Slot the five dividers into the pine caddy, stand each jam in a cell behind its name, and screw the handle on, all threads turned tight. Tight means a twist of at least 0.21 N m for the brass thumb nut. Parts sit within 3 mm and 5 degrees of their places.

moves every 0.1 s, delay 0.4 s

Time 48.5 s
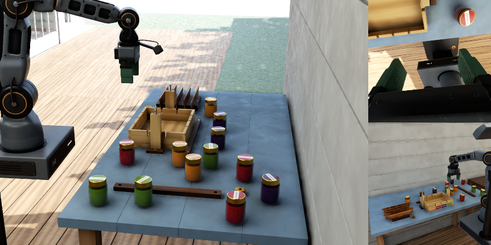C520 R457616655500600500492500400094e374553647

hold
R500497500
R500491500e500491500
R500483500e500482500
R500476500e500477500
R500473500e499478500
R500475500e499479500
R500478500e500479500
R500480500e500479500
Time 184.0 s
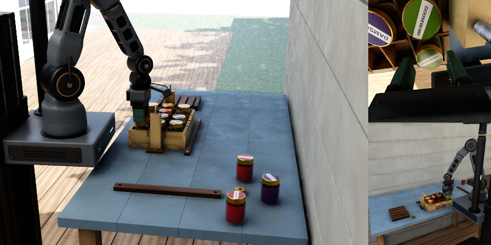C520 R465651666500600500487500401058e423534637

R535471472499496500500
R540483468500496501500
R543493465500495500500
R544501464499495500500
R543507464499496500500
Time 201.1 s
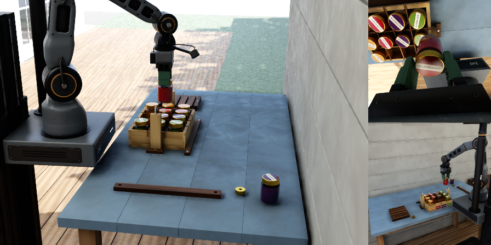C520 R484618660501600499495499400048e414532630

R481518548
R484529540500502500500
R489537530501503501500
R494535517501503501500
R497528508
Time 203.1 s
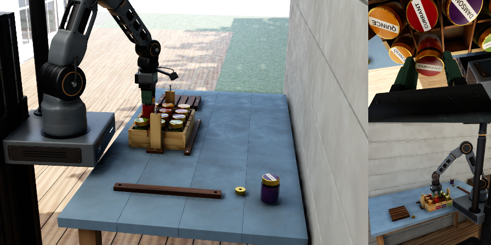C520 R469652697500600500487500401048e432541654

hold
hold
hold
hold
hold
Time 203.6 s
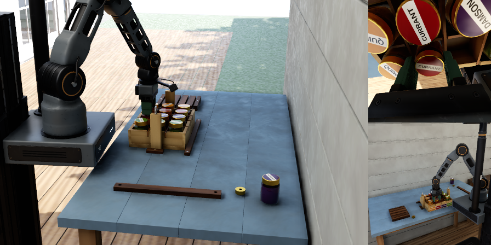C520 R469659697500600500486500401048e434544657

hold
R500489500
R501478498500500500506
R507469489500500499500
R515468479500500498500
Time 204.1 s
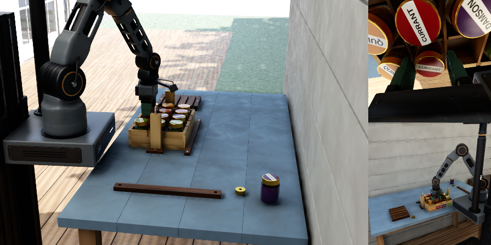C520 R469660697500600500486500401058e435544657

R524473467500500497500
R530480459499500497500
R532487455499500497500
R533491454499500497500
R533495453499500497500
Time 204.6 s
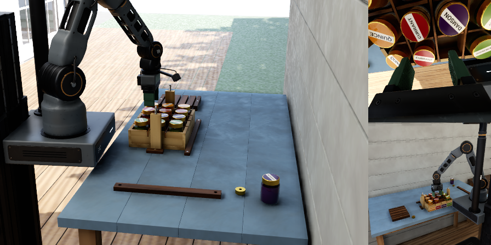C520 R475646689503600500486501401064e429538647

R533497453499500497500
R533498453499500496500
R534499453499500496500
R534500453499500497500
R534502453499500497500
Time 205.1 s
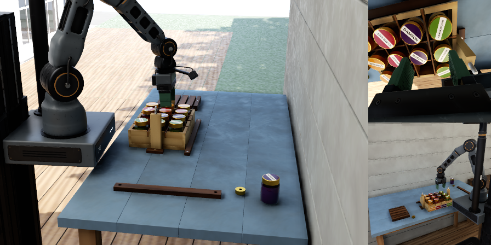C520 R492641665508600499486500401064e430536638

R533502453499500496500
R534503452499500496500
R534503452499500497500
R534503452499500497500
R534503453499500496500
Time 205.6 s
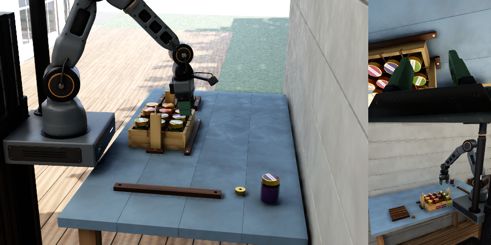C520 R508641640513599499486501401064e437538631

R534503453499500496500
R534504453499500497500
R534505453499500497500
R534505453499500496500
R534505453499500496500
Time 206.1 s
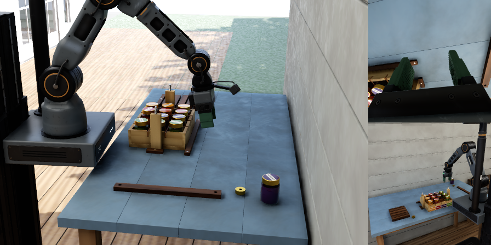C520 R526642616519598498487500401064e448544623

R534506453499501496500
R534507453499500497500
R534508453499500497500
R533509454499500496500
R532512455499500496500
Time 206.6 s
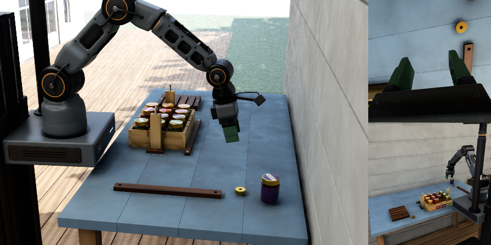C520 R543644591524597497486500401064e460554612

R530515458499500497500
R524518468500500497500
R516518480
R508511491
R503505497
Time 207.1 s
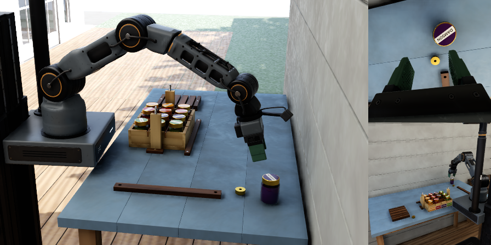C520 R559649567528596496486500401064e471574600

hold
hold
hold
R501504501
R501509501
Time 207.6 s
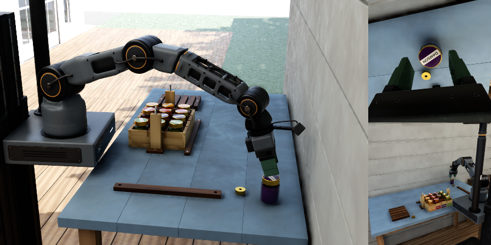C520 R563654562530595496486500401064e474582596

R500513500
R500514500
R500516500
R500516500
R500510500
hold
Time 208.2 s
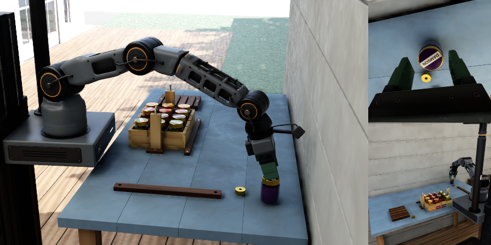C520 R563657562530595496486500401064e475585596

hold
R500500500499500500476
hold
hold
hold
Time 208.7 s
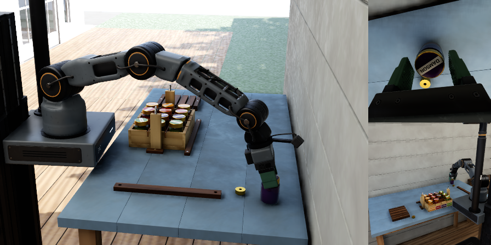C520 R563663562530595496487500401064e475587596

hold
hold
hold
hold
hold
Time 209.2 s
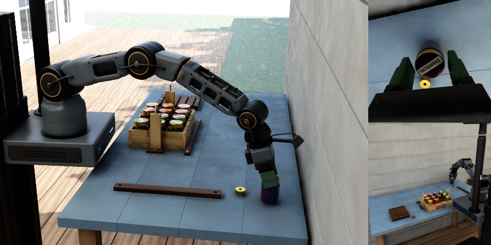C520 R563663562530595495486499401051e475587596

hold
R498490503500500500490
R494480507
R485473518
R475473530
R470474539
R467476541
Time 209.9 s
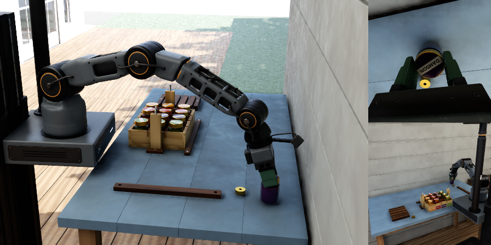C520 R563661563530595495486499401048e474583597

R467478541
R467479541501500500500
R466479543
R466479542
R466480542
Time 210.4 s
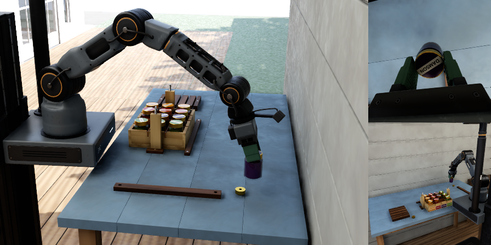C520 R549648580531595495486499401047e462558608

R466480542
R466481543
R467480542
R467481542
R466481542
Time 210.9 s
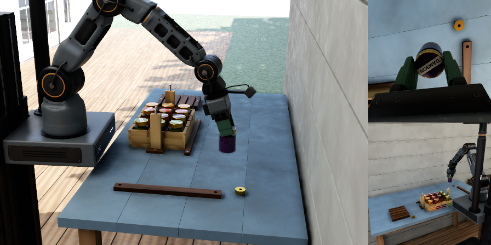C520 R532638601531595495486500401047e446543619

R466481543
R466481543
R466482543
R466483543
R466485543
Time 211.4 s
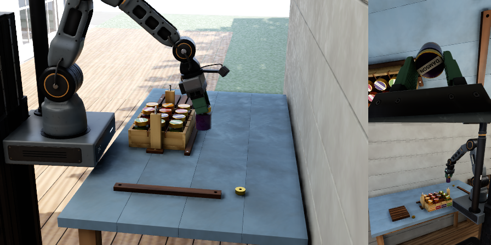C520 R514628623531595495486499401047e426534627

R466486544
R465489544
R465491544
R465495545
R465500545
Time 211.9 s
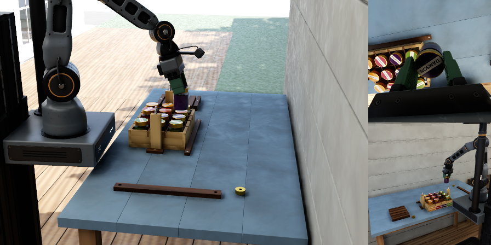C520 R496620645531595495486499401047e408532627

R465509544
R467518541
R473530533
R481538524
R489538514
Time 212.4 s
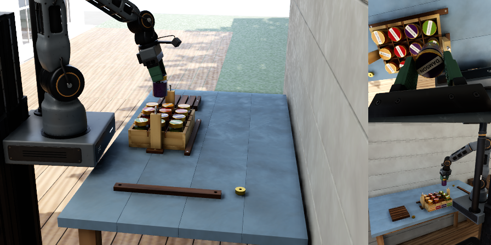C520 R478618668532595495486500401047e404532624

R495530507
R498516502
R499505501
hold
hold
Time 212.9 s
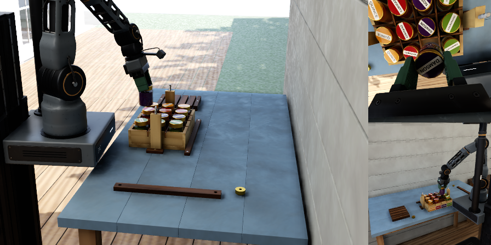C520 R468635681531595495486500401047e413533634

hold
hold
R501504500
R501509501
R501515500
R500520500
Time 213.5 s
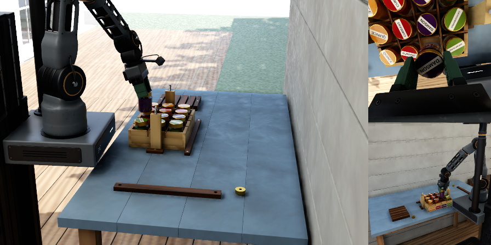C520 R467637681531595496486500401047e413533635

R499526499
R499531500
R499531500
R500528500
R499520499
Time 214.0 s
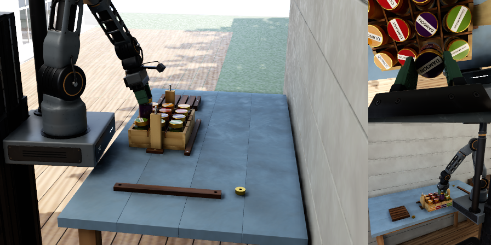C520 R468646682531595496486500401047e419534642

R499513499500500500510
R499506499
hold
hold
hold
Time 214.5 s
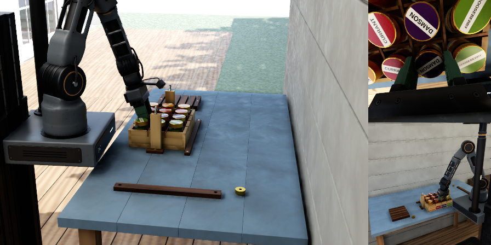C520 R468659682532595495486500401047e426538651

hold
R500500500
hold
hold
R500489500
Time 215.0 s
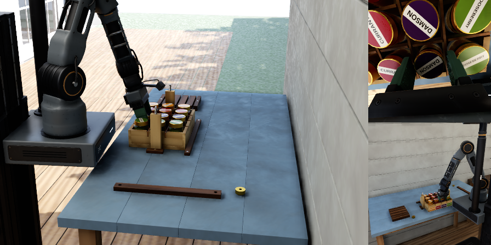C520 R468660682532595495486500401057e427539652

R501478500
R503467498500500501500
R507461496500500502487
R517461488501500503500
R527466479501500503500
R536479471500500504500
R541490468499500504500
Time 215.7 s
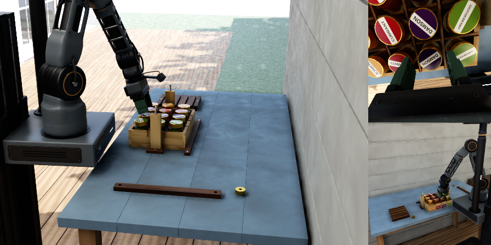C520 R469648681530595496486500401057e420535642

R543501466500500503500
R543506465500500503500
R540511463500500503500
R536514461500500503500
R527517455500500503500
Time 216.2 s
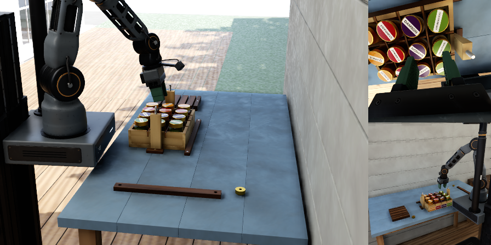C520 R487638667523597497486500401044e421534635

R517517450499500503500
R508518447499500503500
R501517447500500503500
R496518447500500503500
R493517447500500503500
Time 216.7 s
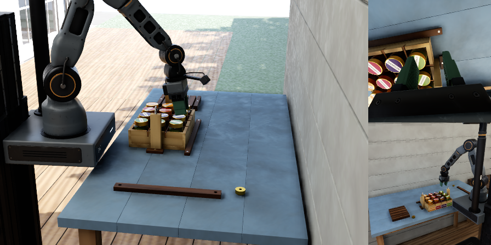C520 R502645645517599498486500401044e434537633

R490517447499500504500
R488517447499500504500
R487518447500500504500
R488518448500500504500
R488518448500500504500
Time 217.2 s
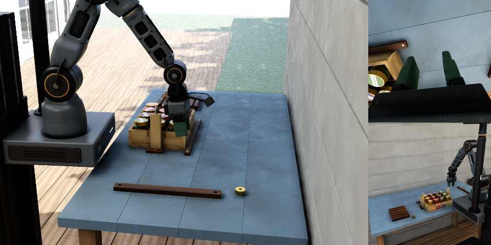C520 R501653617511599499486500401044e440540623

R488519448499500504500
R488519449499500504500
R489520453500499503500
R491519463500499503500
R493517475
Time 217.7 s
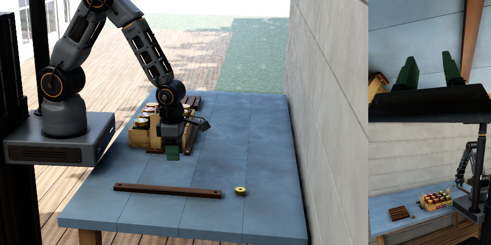C520 R495662590505600500486501401044e446544610

R496510488
R499504496499500501500
hold
hold
R500504500
